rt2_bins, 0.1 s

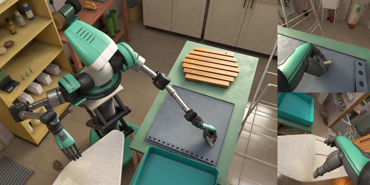R 345 -398 271, 0 0 -100, 100 0 0, 96, tips 15 -12 123, 21 106 124, 4 106 125, -12 107 122, -28 104 102. L 747 276 18, 50 -31 -81, -48 -87 3, 9, tips 15 -30 125, 15 -63 125, 7 -44 74, -10 -40 66, -21 -39 60. Base. Camera 1076 -496 1449, -51 39 -77, 66 75 -6

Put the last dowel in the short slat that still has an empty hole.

0 128 128 128 128 128 128 0 128 128 128 128 128 128 128 128 128 128 128 128 128 128 128 128 128 128 128 128 128 230 128 128 128 128 128 128 128 128 128 128 128 128 128 128 128 128 128 128
